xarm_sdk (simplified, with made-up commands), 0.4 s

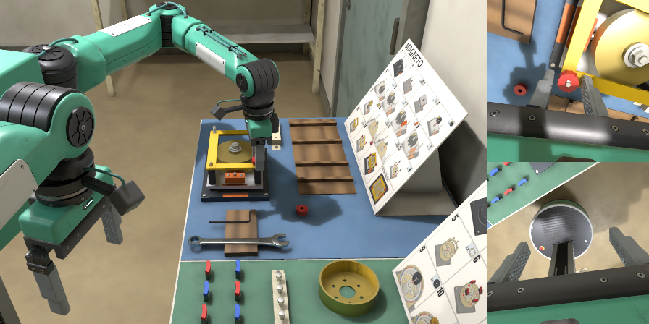R 403 -130 284, 0 0 -100, 0 -100 0, 110. L 450 436 87, 0 0 -100, -43 90 0, 38. Base. Camera 730 -471 731, -27 78 -57, 95 31 -2
right.set_servo_cartesian([403.5, -129.6, 284.5, 179.9, 0.1, 0.0])
right.set_gripper_position(850)
left.set_servo_cartesian([450.0, 435.8, 86.6, 179.9, 0.1, -154.7])
left.set_gripper_position(294)
base.move(0.0, 0.0, 0.0)

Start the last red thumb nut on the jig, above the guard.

right.set_servo_cartesian([403.6, -129.7, 284.4, 180.0, 0.2, 0.0])
left.set_servo_cartesian([449.8, 435.3, 96.6, 179.9, 0.0, -155.1])
base.move(0.1, 0.0, 0.0)
